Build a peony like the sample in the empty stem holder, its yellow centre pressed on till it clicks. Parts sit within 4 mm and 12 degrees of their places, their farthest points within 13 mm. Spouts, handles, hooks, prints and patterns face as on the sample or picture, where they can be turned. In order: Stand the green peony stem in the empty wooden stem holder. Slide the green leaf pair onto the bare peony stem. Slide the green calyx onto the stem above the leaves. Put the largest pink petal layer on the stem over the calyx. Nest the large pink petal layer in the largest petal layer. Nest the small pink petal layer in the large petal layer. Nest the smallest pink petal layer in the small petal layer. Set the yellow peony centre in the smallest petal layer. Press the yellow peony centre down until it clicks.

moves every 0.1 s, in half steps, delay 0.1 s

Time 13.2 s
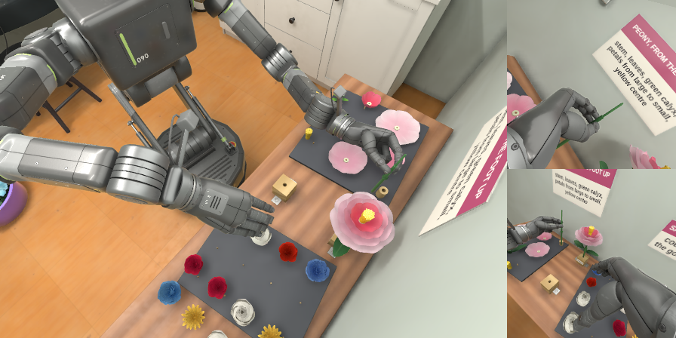C563 R488631299515594531590500457096t515488623i521606624m504606625r487607622l472604602e382590311 L570643323517500401401500483002t515463624i524445625m506445625r490458557l479459552e513669436

L401480512498510499500e488522521
L391492512498512499500
L386496512498514499500
L384496512498514499500
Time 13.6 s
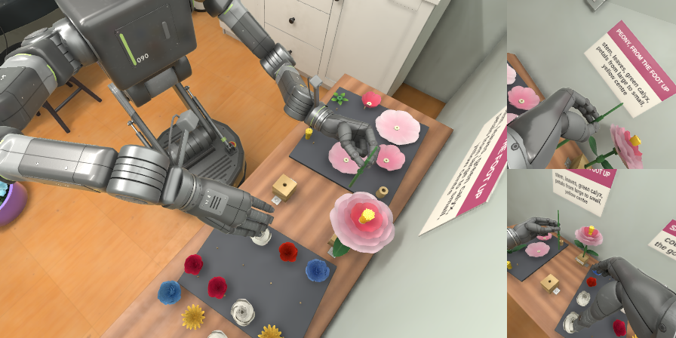C563 R488631299515594531590500457096t515488623i521606624m504606625r487607622l472604602e382590311 L552640324511500401401500489002t515463624i524445625m506445625r490457556l478458551e512672439

L384498512498512499500e472528513
L386498512501512498500
L388498513501512498500
L395498512500512500500
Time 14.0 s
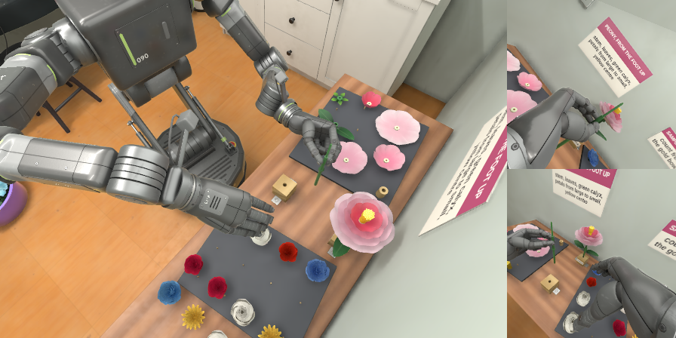C563 R488631299515594531590500457096t515488623i521606624m504606625r487607622l472604602e382590311 L530639326502500400400501498002t515463624i524445625m506445625r490457556l478458551e507678442

L411498509498510499500e472518500
L433496507498508499500
L459496506
R499498502 L481498504
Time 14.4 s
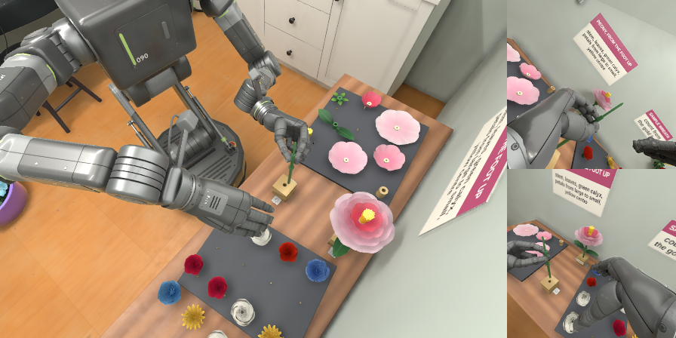C563 R488631299515594531590500457096t515488623i521606624m504606625r487607622l472604602e382590311 L514639328497499400400501503002t515463624i524445625m506445625r490457556l478458551e501681442

hold
hold
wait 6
L499500504
L499504504
